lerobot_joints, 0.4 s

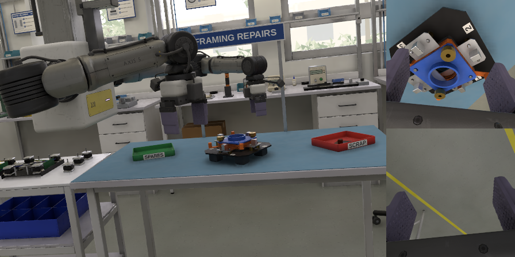R joints 89 70 -81 108 92 -98 66, 470 -400 257, 0 0 -100, 47 88 0, 94. L joints 87 40 -91 83 88 -87 -124, 607 253 174, 0 0 -100, 23 -97 0, 91. Torso joints 372. Base. Camera 679 -1313 412, -20 96 -18, 98 19 -12
{"right_j1.pos": 89.3, "right_j2.pos": 69.9, "right_j3.pos": -80.8, "right_j4.pos": 108.0, "right_j5.pos": 92.5, "right_j6.pos": -98.0, "right_j7.pos": 66.4, "right_grip.pos": 100, "left_j1.pos": 87.3, "left_j2.pos": 40.1, "left_j3.pos": -91.0, "left_j4.pos": 82.8, "left_j5.pos": 88.4, "left_j6.pos": -86.7, "left_j7.pos": -123.8, "left_grip.pos": 96, "t1.pos": 371.8, "forward.pos": 0.0, "left.pos": 0.0, "turn_left.pos": 0.0}

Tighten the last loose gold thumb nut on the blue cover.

{"right_j1.pos": 89.3, "right_j2.pos": 69.9, "right_j3.pos": -80.8, "right_j4.pos": 108.0, "right_j5.pos": 92.5, "right_j6.pos": -98.0, "right_j7.pos": 66.4, "right_grip.pos": 100, "left_j1.pos": 88.8, "left_j2.pos": 38.8, "left_j3.pos": -90.0, "left_j4.pos": 79.3, "left_j5.pos": 89.4, "left_j6.pos": -88.9, "left_j7.pos": -124.8, "left_grip.pos": 100, "t1.pos": 371.7, "forward.pos": 0.0, "left.pos": 0.0, "turn_left.pos": 0.0}
